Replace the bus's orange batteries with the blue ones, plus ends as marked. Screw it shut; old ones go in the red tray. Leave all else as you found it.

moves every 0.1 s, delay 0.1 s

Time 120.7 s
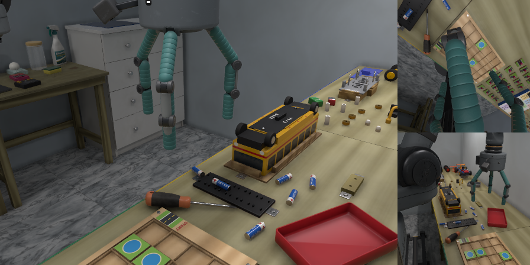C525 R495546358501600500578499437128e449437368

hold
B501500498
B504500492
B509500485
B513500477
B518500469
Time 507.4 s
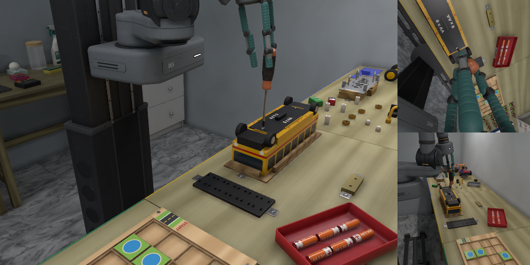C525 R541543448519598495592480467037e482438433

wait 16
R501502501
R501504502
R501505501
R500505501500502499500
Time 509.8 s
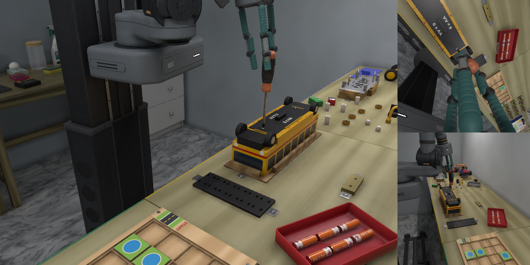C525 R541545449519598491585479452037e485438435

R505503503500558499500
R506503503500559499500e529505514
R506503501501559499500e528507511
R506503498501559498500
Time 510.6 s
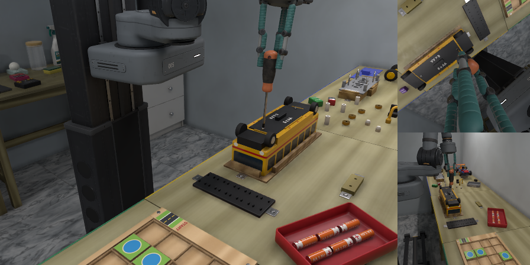C525 R546545450488598482443479421037e509441445

R503503494500559498500
R502503494499559498500
R501503494499559499500
R500503494499559499500
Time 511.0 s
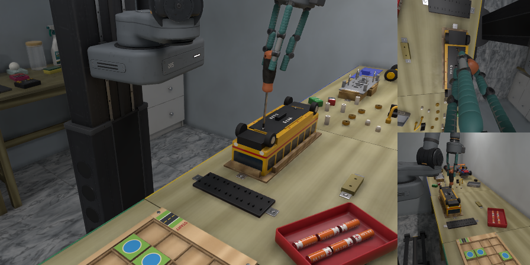C525 R547545447479598497402479493037e513443441

R498503494499559499500e486499483
R497503495499558499500e481498484
R496503496499558499500
R496503497499559500500
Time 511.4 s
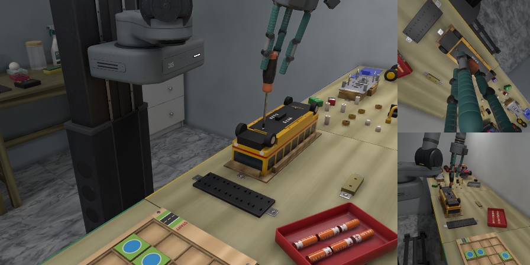C525 R546545445485598514431479570037e508442434

R496503498499559501500
R496503499499556501500
R496503500499540501500
R498503500499522501500
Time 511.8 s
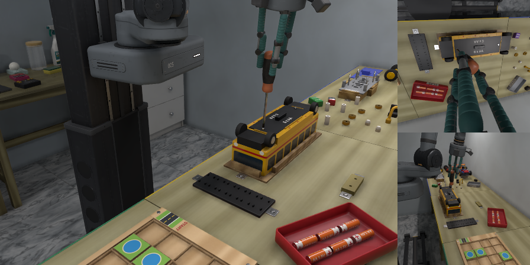C525 R544545444502598521515479597037e494439432

R500503500499513501500
R500503500500512501500
R499502500500511500500
R499500500499505500500e497498510
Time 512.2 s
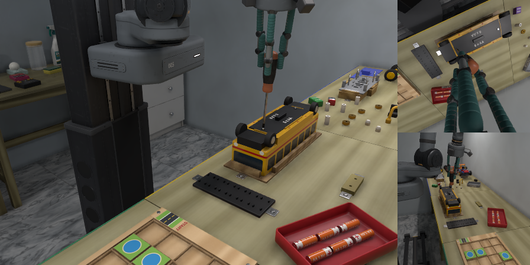C525 R543545444505598520533479592037e492439432

R500497501499497500500
R502495500499486501500
R502495499500474500500
R504497499501460500500
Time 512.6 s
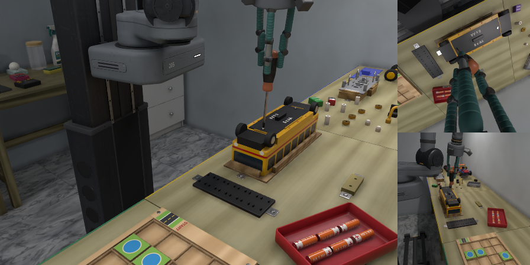C525 R543543444503598520524480595037e494439434

R506499501501449500500
R507501502500443499500
R506501503500442499500
R504500504501442500500
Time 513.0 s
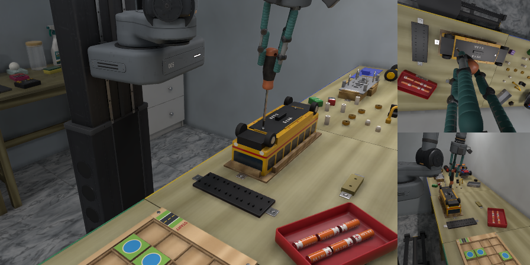C525 R546543444490598518462480590037e503440434

R504500505501442500500
R503500506501442499500
R501500506500442499500
R499500506500442500500
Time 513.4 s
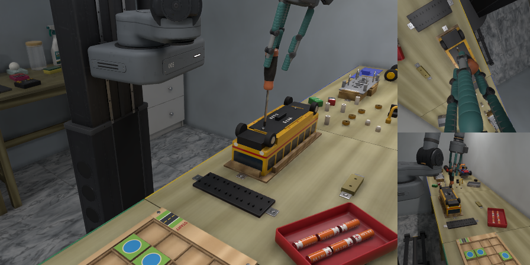C525 R547543446480598504407480529037e511442439

R499500506501442500500
R498499505501443500500
R497499505501442500500
R495500504500442501500
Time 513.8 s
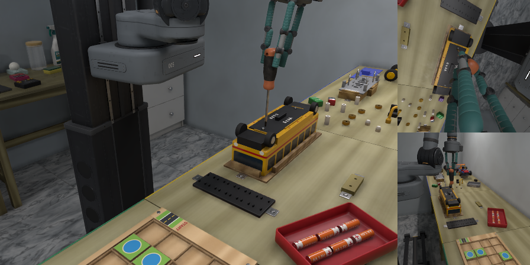C525 R547543449485598488417480448037e510441444

R494500503500443501500
R494500502501443501500
R494500500501443501500
R494500499501443501500
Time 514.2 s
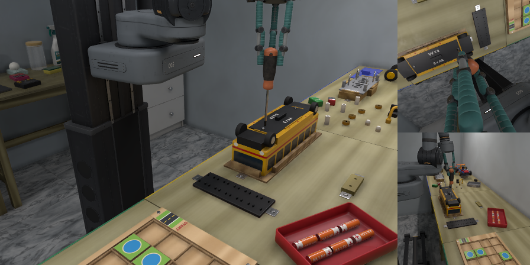C525 R544543451502598480496480402037e498439442

R494500498500442501500
R495500497500442501500
R495500496501445501500
R496499496501455501500
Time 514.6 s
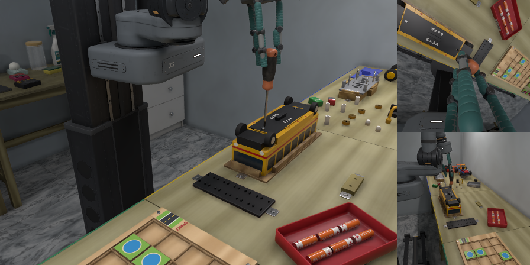C525 R542543450516598488572480433037e486438435

R498499497500467500500
R500500499499482500500
R500500500499494500500
hold
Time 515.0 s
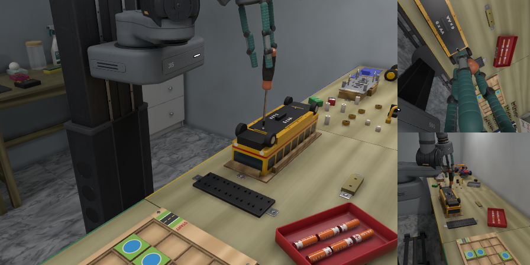C525 R541543448520598495592479467037e482438433

R500500500
hold
hold
hold
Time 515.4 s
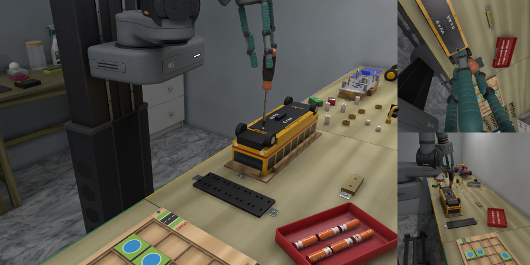C525 R541543449520598495592479467037e482438433

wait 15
R500502499
R499504499
R499505500
R500505500500502500500
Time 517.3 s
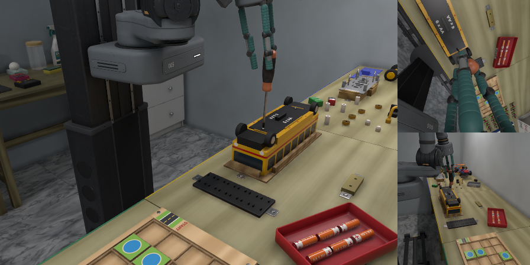C525 R541544448520598495592479467037e482438433

R501503501500512500500
R501503502500525500500
R503504504500540500500
R505503504500552500500
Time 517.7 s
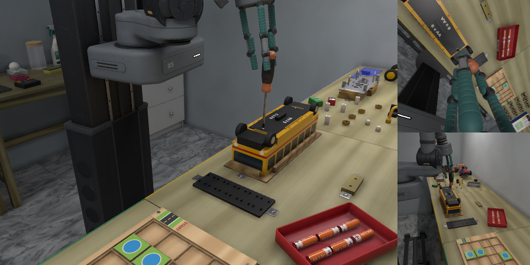C525 R542545449517598488575479438037e488438436

R506503503500558500500
R506503502500559499500e531505516
R506503500500559499500
R505503498501559498500
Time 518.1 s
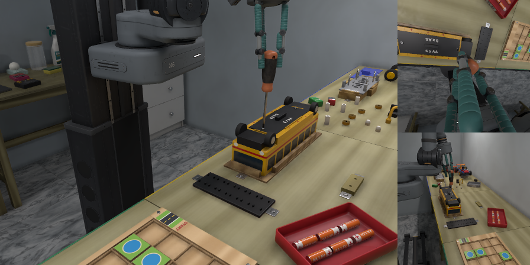C525 R544545451503598478513478403037e498439442

R505503497500559498500
R506503498499559499500
R505503496499559499500
R504503495500559498500
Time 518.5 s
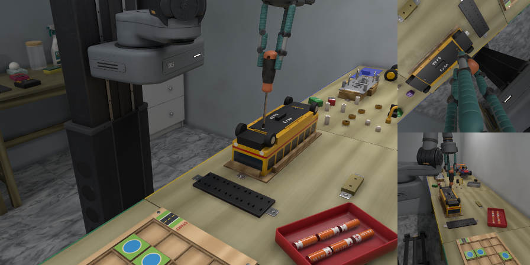C525 R546545450486598483435478427037e509441445

R503503494500560498500
R502503494499560499500
R501503494499559499500
R499503494499559499500
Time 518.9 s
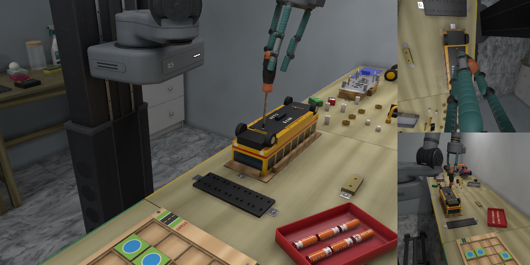C525 R547545447478598500402478504037e514443441

R498503494499559499500
R497503495499559499500e481498484
R496503496499559500500
R495503497499558500500
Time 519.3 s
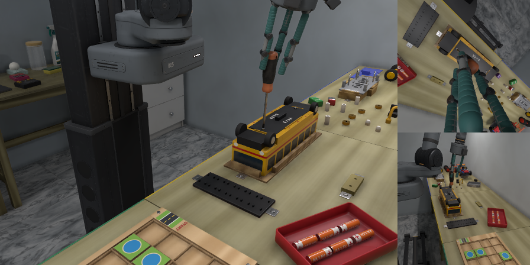C525 R545545445488598517449479583037e505442433

R495503498499559500500
R496503499499556501500
R497503499500541501500
R499503500500524501500
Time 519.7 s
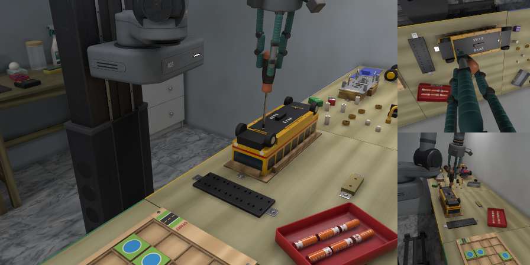C525 R543545444504598521520479596037e493439432

R500503500499516501500
R499503500499514501500
R499501500e497499509
R500498500500500500500e499499507
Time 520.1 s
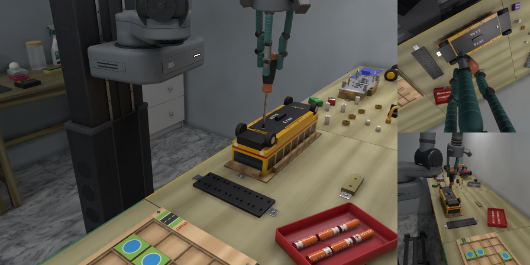C525 R543545444507598520537479590037e491438433

R502496500500488501500e505500502
R502495499500477500500e511501498
R503497499500462500500e520502496
R506498500500450499500
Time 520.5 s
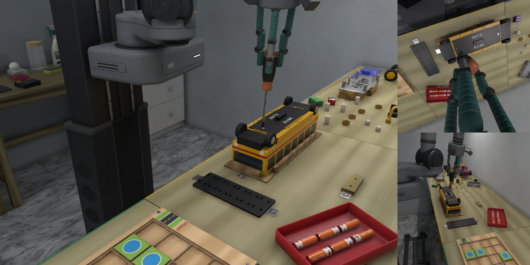C525 R544543444502598521514479597037e493439434

R507500502500444500500
R506500503501442500500
R505500504501442500500
R504500504501442499500
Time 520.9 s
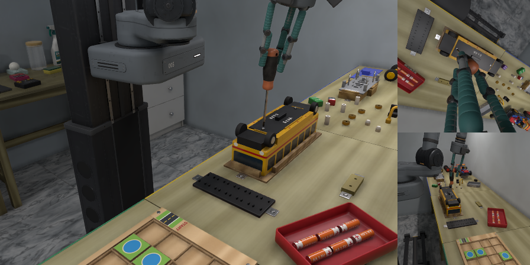C525 R546543445483598513430479569037e508441435

R503500506501443499500
R502500506500442499500
R500500506500442500500
R499500506501443500500
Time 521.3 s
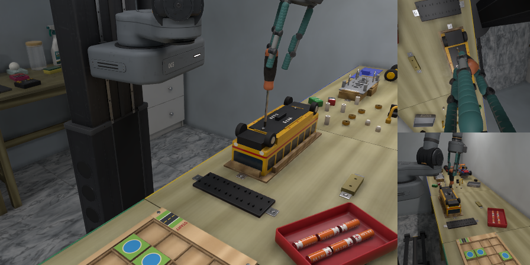C525 R547543448480598496402480492037e512442442

R497500505501443500500
R496500505501442500500
R495500504500442501500
R495500503500443501500
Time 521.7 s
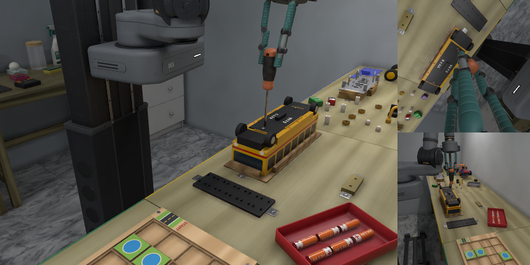C525 R546543450488598484435480427037e509441445

R495500502501443501500
R494499501501443501500
R493499499501442501500
R493500498501443501500
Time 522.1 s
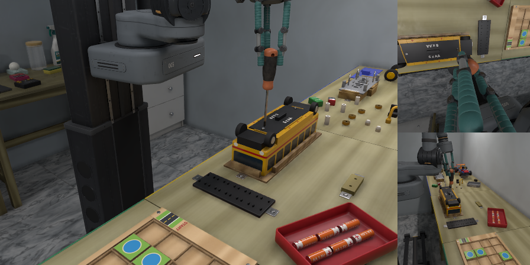C525 R544543450505598480513479403037e499439443

R494500496500443501500
R495500496500444500500
R497500497501452501500
R498500497500464501500
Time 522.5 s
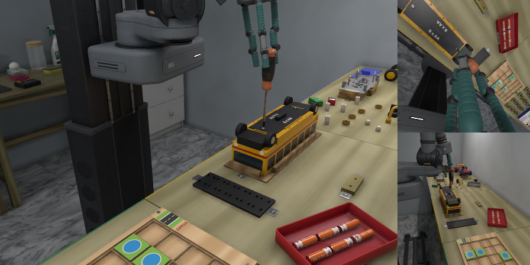C525 R541543449519598491585479451037e484438434

R500500498500480500500
R500500499500492500500
hold
hold
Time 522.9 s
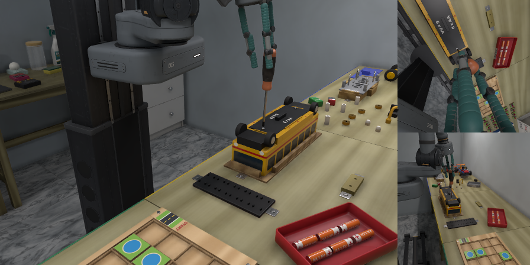C525 R541543448520598495592479468037e482438433

hold
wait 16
R500502500
R500504500
R500505500
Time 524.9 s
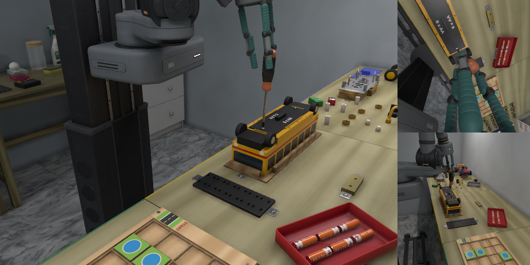C525 R541544448520598495592479468037e482438433

R500505500500502499500
R501503501500512499500
R502504502500525500500
R504504504500540501500
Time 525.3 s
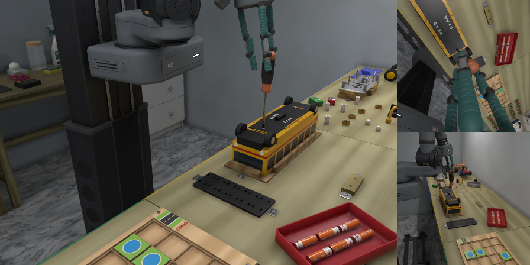C525 R541545449520598491585478451037e485438435

R505504504500552500500
R505504503500558499500
R506504502500559499500e531505516
R507504500500559499500
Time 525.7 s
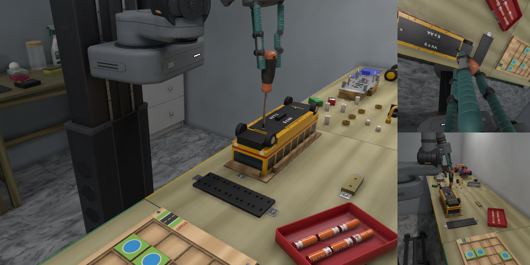C525 R543545450508598480534478408037e494438441

R506504498500559498500
R506504497500559498500
R506504497499560499500
R505504496499559499500
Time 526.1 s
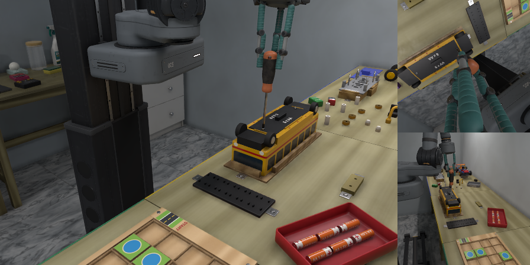C525 R546545450487597482442478421037e510442445

R504504495499558498500
R502503494499559498500
R502504493499559498500
R501504493499559499500
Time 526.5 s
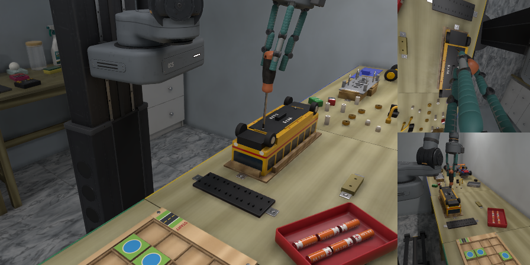C525 R547545448479598495404478482037e514443443

R500504493499559499500
R498504494499560499500
R497504495499560499500e480498483
R496504496499559500500
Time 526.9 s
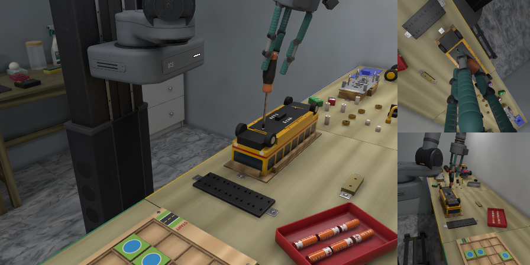C525 R546545445484598515432478570037e508442434

R496504496499559500500
R495504498499559500500
R495504499499556501500
R497504500499542501500
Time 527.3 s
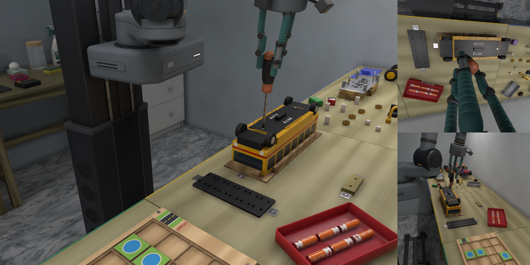C525 R544545444499598522498478598037e499440431

R499504500499526501500
R500503500499518501500
R499502500500512501500e496498507
R499499500500504501500
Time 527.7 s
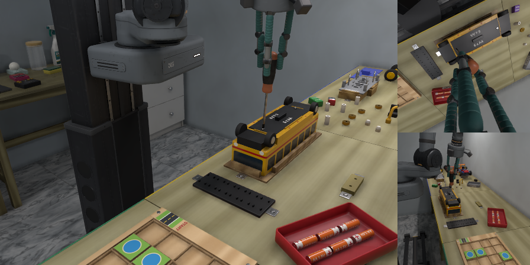C525 R543545444507597521537478590037e491438433

R501496500499492501500
R502495500500480501500
R504496499501467500500
R506499500501454499500
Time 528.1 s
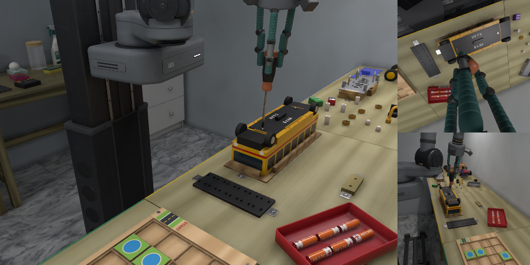C525 R544543444500598522511478597037e495439433

R506500501500446499500
R506500502500442499500
R505500504500442499500
R504500504500442500500
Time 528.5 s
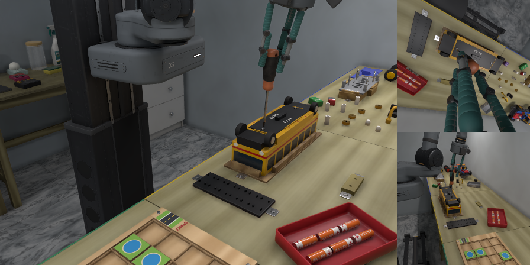C525 R546543445486598516443479580037e505441434

R503500505501442500500
R503500506501442500500
R501500506501443500500
R499500506500442500500
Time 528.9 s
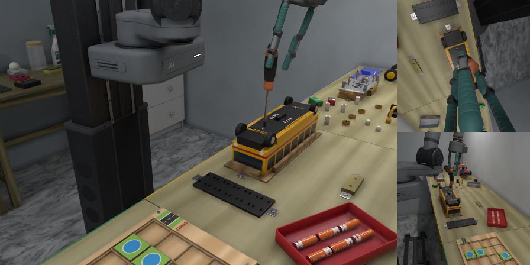C525 R547543447479598500403479509037e513442439

R498500506500442500500
R497500505501443500500
R496500504501442500500
R495500503501443501500
